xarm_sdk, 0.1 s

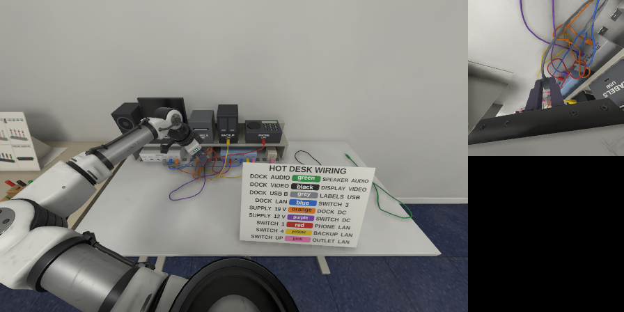R 727 132 179, 21 -30 -93, 82 58 0, 15. Base. Head 0 43. Camera 253 0 629, 73 0 -68, 0 -100 0
arm.set_servo_cartesian([727.3, 132.4, 178.7, -179.9, 21.7, 125.3])
arm.set_gripper_position(116)
base.move(0.0, 0.0, 0.0)
head.move(-0.1, 43.0)

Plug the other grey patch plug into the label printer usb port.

arm.set_servo_cartesian([763.3, 140.4, 185.6, -180.2, 22.0, 142.6])
arm.set_gripper_position(0)
